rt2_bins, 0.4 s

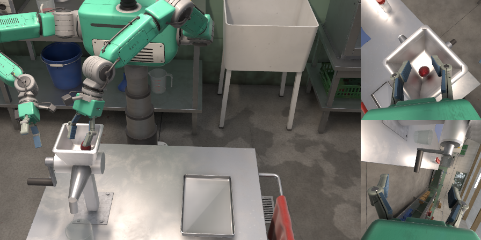R 582 -247 204, 84 33 -44, 46 3 89, 116. L 684 -28 335, 51 -25 -82, -43 -90 0, 48. Base. Camera 1554 378 1186, -76 -9 -65, -12 99 0

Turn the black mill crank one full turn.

0 165 144 103 128 128 128 82 108 138 157 128 128 128 148 128 128 128
